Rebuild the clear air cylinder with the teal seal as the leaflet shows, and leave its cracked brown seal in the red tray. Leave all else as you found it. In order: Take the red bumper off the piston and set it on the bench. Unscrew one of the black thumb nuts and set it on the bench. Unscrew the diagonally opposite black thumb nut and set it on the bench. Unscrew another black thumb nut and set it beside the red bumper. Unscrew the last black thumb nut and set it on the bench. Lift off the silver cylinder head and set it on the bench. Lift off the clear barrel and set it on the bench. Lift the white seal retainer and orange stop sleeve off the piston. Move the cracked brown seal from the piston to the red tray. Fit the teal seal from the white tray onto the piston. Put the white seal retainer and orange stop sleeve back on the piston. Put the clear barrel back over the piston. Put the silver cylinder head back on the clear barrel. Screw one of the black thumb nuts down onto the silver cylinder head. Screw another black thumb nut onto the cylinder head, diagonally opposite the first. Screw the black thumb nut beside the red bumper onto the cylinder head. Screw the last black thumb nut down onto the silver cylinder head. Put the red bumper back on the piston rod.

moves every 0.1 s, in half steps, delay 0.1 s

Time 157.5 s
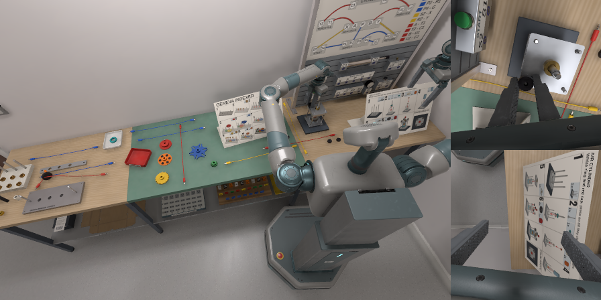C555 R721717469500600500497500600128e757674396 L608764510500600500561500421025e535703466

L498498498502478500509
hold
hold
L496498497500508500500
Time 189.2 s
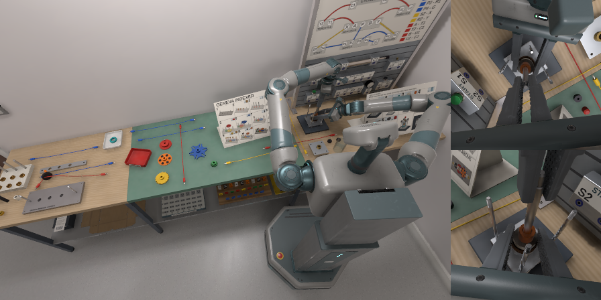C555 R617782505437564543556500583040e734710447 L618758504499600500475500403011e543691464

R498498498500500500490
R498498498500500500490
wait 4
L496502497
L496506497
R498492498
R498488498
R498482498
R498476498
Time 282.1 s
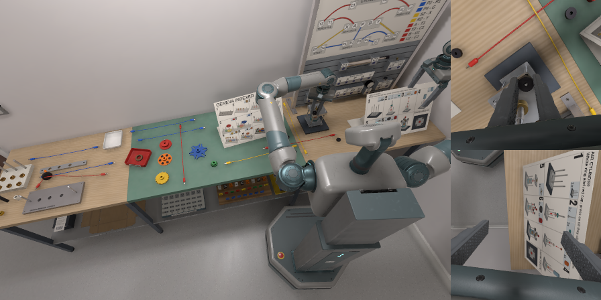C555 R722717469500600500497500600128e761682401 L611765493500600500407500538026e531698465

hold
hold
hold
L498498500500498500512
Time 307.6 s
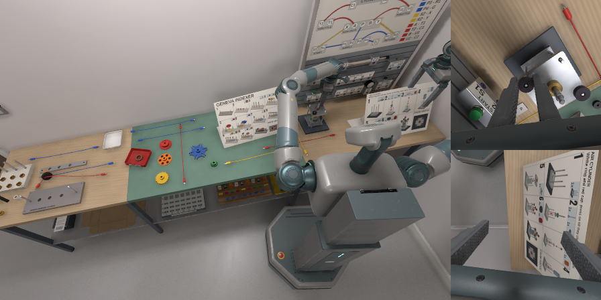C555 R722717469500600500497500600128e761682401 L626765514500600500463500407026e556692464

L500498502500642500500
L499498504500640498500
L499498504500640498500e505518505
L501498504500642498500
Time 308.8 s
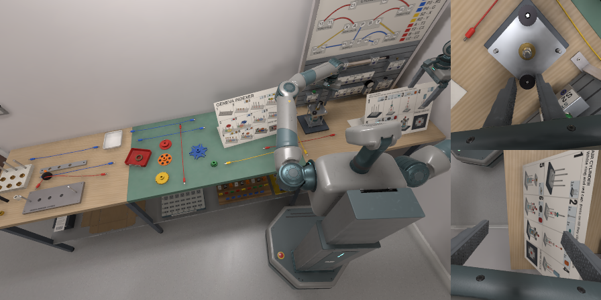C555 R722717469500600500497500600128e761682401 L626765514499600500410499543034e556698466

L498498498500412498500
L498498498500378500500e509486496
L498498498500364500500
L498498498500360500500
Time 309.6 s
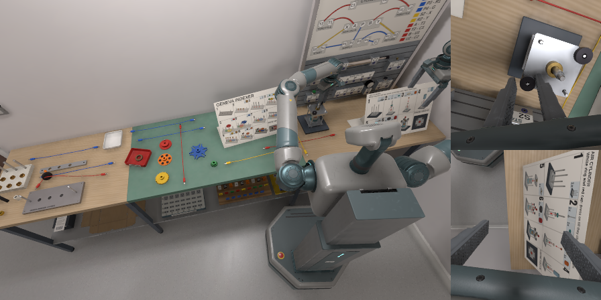C555 R722717469500600500497500600128e761682401 L626765514500600500426500433034e556694465

L498498498500358500500e511482494
L498498498502358500500
L498498498502360500500
L499498496502360500500
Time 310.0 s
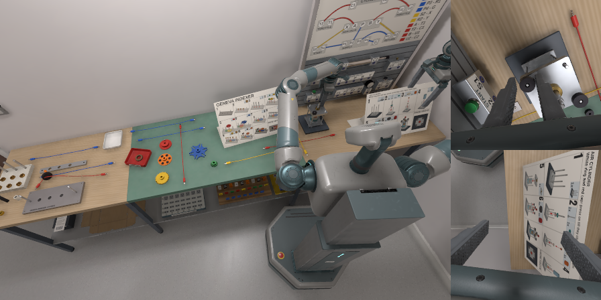C555 R722717469500600500497500600128e761682401 L626765514500600500507500400034e557690464

L498498498500366500500
L496498497500402500500
hold
hold
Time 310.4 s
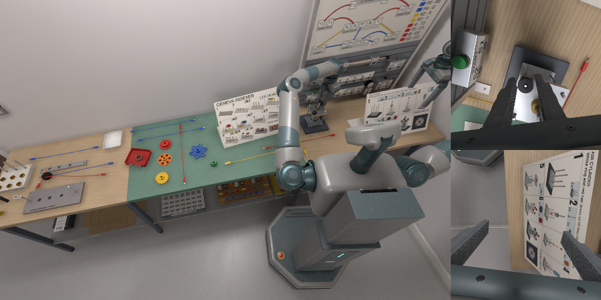C555 R722717469500600500497500600128e761682401 L626765514500600500565500424034e558688463

hold
hold
L498498498500500498466
hold
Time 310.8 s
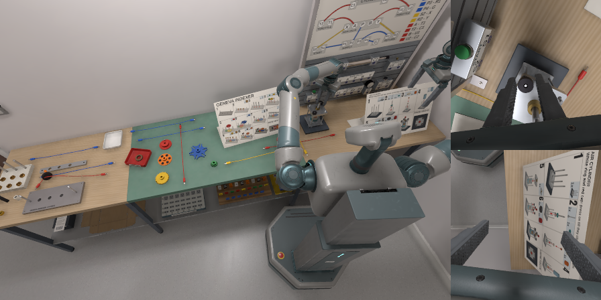C555 R722717469500600500497500600128e761682401 L626765514500600500572500430034e558688463

hold
L499498496500500500500
L499498496500508500500
L499498496500544500500
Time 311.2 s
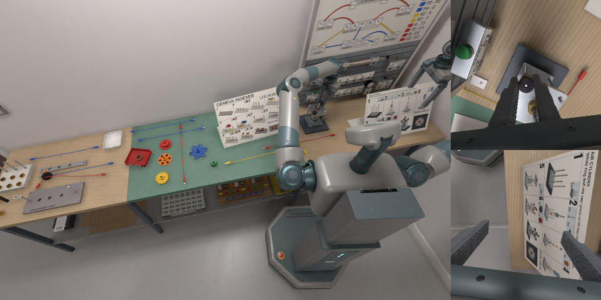C555 R722717469500600500497500600128e761682401 L626765514500600500572500430025e558688463

L499498496500588500500e504512503
L499498496500620500500
L498498498500636500500
L498498498500640500500
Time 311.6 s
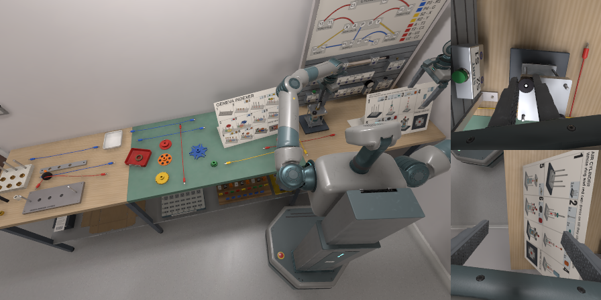C555 R722717469500600500497500600128e761682401 L626765514500600500522500403025e557689464

L498498500500640500500
L498498500500640500500
L498498502500642500500
L498498502500642500500
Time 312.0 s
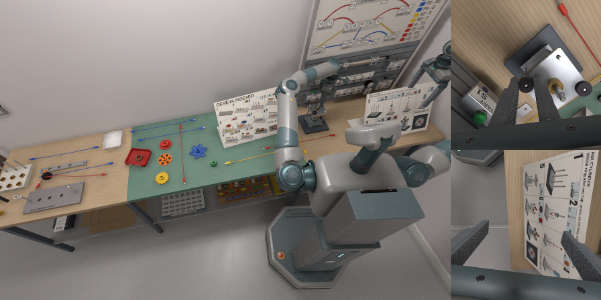C555 R722717469500600500497500600128e761682401 L626765513500600500446500416025e556693465

L499498504500642500500
L499498504500642500500e506518503
L499498504500642500500
L501498504500642498500
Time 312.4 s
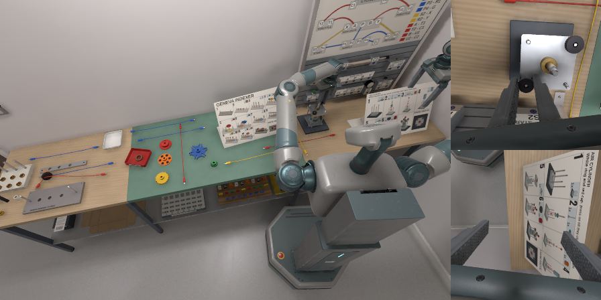C555 R721717469500600500497500600128e761682401 L625765513500600499404499472025e555696465

L501498504500634498500
L503498505502596498500
L503498505502554498510
L503498505502520498509
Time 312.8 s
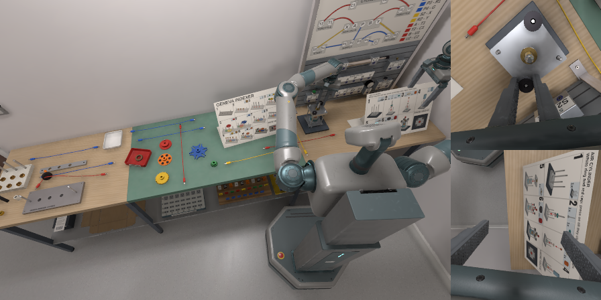C555 R721717469500600500497500600128e761682401 L625765513499600499408499538027e555698466

hold
hold
L496496497502492498500
L496496497500456498500
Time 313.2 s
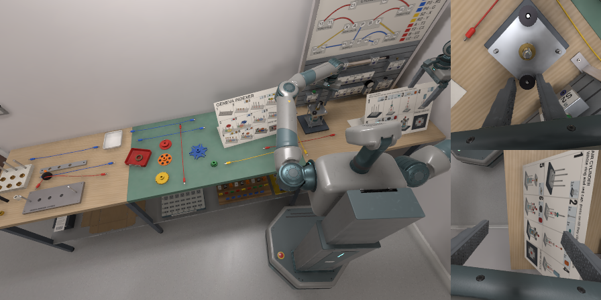C555 R722717469500600500497500600128e761682401 L626765514499600500410500543034e556698466

L498498498500412498500
L498498498500380500500e509486496
L498498498500364500500
L498498498500360500500
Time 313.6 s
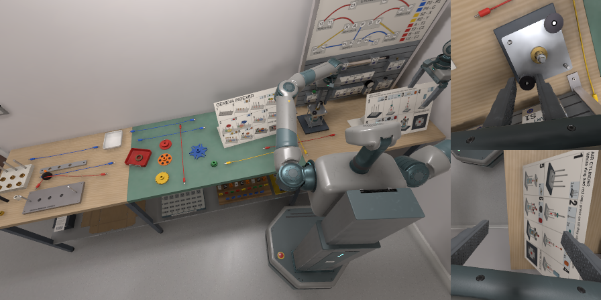C555 R722717469500600500497500600128e761682401 L626765514500600500400500496034e555697466

L498496498500358500500
L498498498500360500500
L498498498500360500500
L498498498500358500500
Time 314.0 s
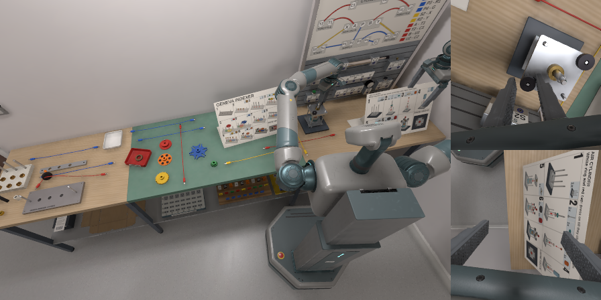C555 R722717469500600500497500600128e761682401 L626765514500600500433500426034e556694465

L496496497502358500500e511480494
L496498497502358500500
L498498498502358500500
L498498498500358498500
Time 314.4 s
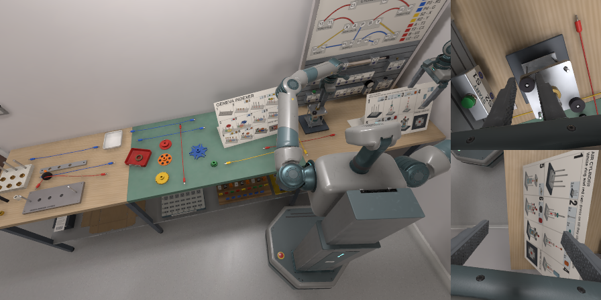C555 R722717469500600500497500600128e761682401 L626765514500600500507500400034e557691464

L498498498500366498500
L496498497500404500500
L496498497500446500500
L498496498
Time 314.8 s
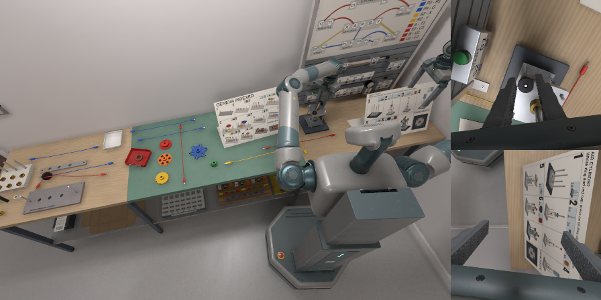C555 R722717469500600500497500600128e761682401 L626765514500600500568500427034e557688463

hold
hold
L498498498500500500466
hold
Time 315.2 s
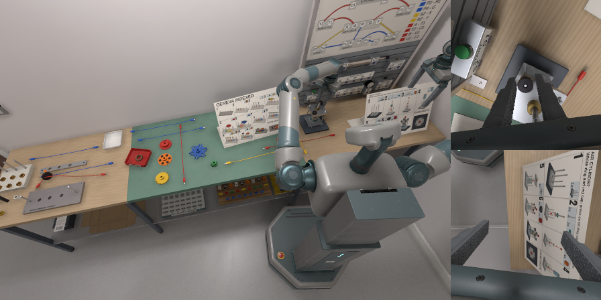C555 R722717469500600500497500600128e761682401 L626765514500600500572500431034e558688463

hold
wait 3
L499498496500546500500e504506501
L499498496500590500500
L499498496500626500500
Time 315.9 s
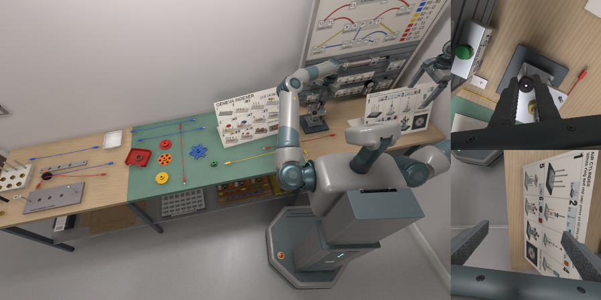C555 R722717469500600500497500600128e761682401 L626765514500600500569500427026e558688463

L498498498500636500500
L498498498500640500500
L498498500500640500500
L498498500500642498500
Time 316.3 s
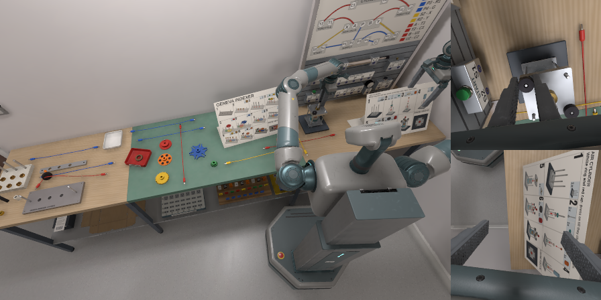C555 R722717469500600500497500600128e761682401 L626765514499600500503500400026e557691464

L498498502498642498500e503524507
L498498502498642500500
L500498502500642500500
L500498502502642498500
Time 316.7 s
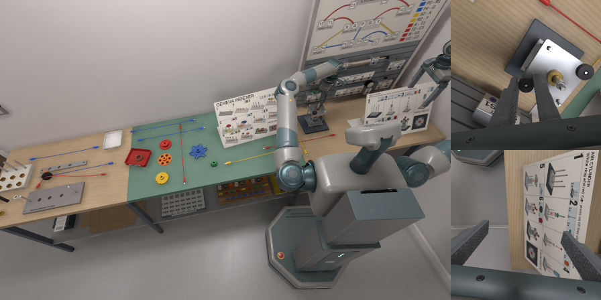C555 R721717469500600500497500600128e761682401 L626765513500600499430499429026e556694465

L501498504502642498500
L501498504500642498500
L502498502500636498500
L502498502500598498500
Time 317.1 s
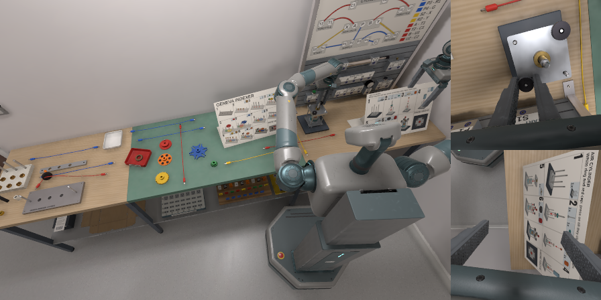C555 R721717469500600500497500600128e761682401 L625765513499600499400499501025e555697466

L504498503502556498500
hold
hold
hold
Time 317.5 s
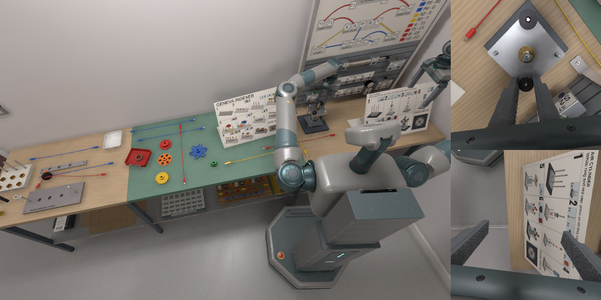C555 R721717469500600500497500600128e761682401 L625765514499600499409500541025e555699466

hold
L498498498500500500500
hold
hold
hold
